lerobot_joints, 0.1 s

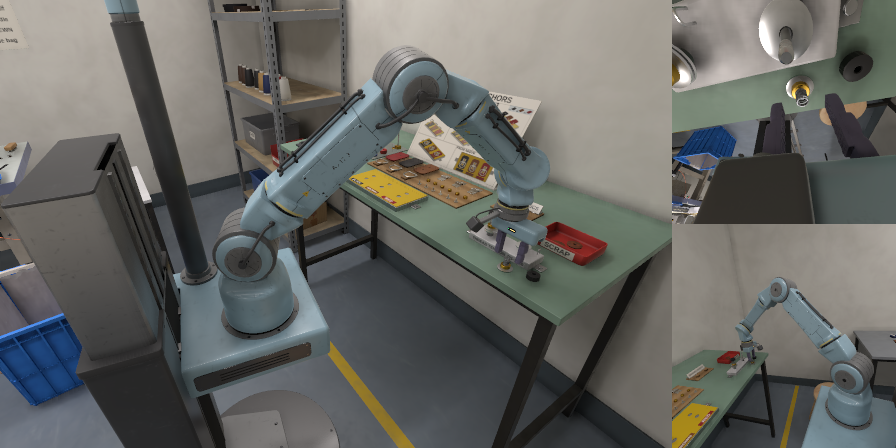R joints 18 41 12 91 -26 57 -28, 610 -99 897, 0 0 -100, 20 -98 0, 41. Torso joints 482. Base. Camera 24 -607 1386, 29 81 -52, 93 -36 -3
{"j1.pos": 18.0, "j2.pos": 41.1, "j3.pos": 12.3, "j4.pos": 91.5, "j5.pos": -26.3, "j6.pos": 56.9, "j7.pos": -27.9, "grip.pos": 57, "t1.pos": 482.4, "forward.pos": 0.0, "left.pos": 0.0, "turn_left.pos": 0.0}

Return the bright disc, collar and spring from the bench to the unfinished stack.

{"j1.pos": 18.0, "j2.pos": 43.1, "j3.pos": 12.0, "j4.pos": 92.4, "j5.pos": -26.0, "j6.pos": 53.5, "j7.pos": -26.9, "grip.pos": 57, "t1.pos": 482.4, "forward.pos": 0.0, "left.pos": 0.0, "turn_left.pos": 0.0}
